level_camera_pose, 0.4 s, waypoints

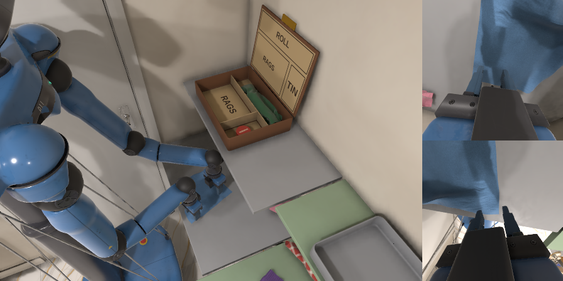R -141 1147 583, 2 100 2, 70 0 -71, 44. L -40 1155 709, 2 100 0, -70 1 71, 41. Base. Camera 1196, -4 75 65, 100 5 0
R465787396502600502570500429044 L490789427502600500430501571041 B500500500

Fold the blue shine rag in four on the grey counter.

R464791397500600500564500423044 L498793425499600500436500577041
